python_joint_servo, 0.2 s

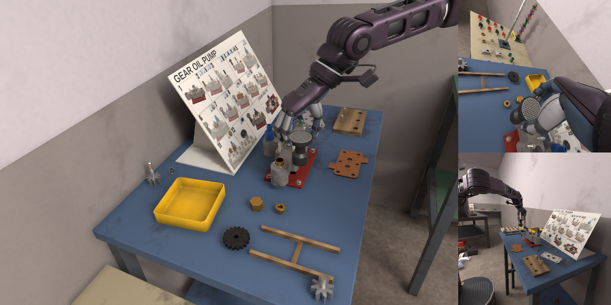R joints 113 61 -116 108 96 -45 5, 504 -189 175, -1 0 -100, 76 65 -1, 43, tips 12 10 104, 20 65 105, 5 65 105, -8 35 48, -18 35 43. Torso joints 680. Base. Camera 373 333 518, 41 -71 -57, -90 -43 -10
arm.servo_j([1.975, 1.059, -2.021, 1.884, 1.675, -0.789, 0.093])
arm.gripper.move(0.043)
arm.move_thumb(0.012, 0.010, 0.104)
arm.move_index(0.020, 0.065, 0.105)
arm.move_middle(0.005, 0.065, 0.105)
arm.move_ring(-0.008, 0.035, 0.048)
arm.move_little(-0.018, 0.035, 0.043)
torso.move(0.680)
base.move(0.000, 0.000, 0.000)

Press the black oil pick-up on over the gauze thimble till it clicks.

arm.servo_j([1.885, 0.981, -1.974, 1.651, 1.800, -0.782, -0.110])
arm.gripper.move(0.028)
arm.move_thumb(0.014, 0.034, 0.100)
arm.move_index(0.019, 0.053, 0.102)
arm.move_middle(0.005, 0.053, 0.101)
arm.move_ring(-0.008, 0.035, 0.047)
arm.move_little(-0.018, 0.034, 0.044)
